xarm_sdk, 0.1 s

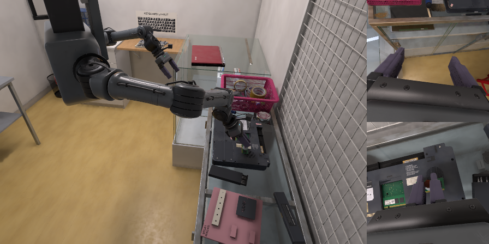R 615 -443 1041, 52 -38 -77, -59 -81 0, 14. L 507 160 1153, 43 -51 -74, -77 -64 0, 94. Base. Camera -7 -1024 1758, 36 71 -60, 90 -43 2
right.set_servo_cartesian([615.0, -442.8, 1040.7, 179.7, -39.9, -36.1])
right.set_gripper_position(130)
left.set_servo_cartesian([506.9, 159.7, 1152.5, -180.0, -42.0, -50.0])
left.set_gripper_position(850)
base.move(0.0, 0.0, 0.0)

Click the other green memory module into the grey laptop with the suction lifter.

right.set_servo_cartesian([649.9, -405.1, 1037.1, 179.7, -40.0, -34.8])
right.set_gripper_position(3)
left.set_servo_cartesian([506.8, 159.8, 1152.7, -180.1, -42.0, -50.0])
base.move(0.0, -0.1, 0.0)
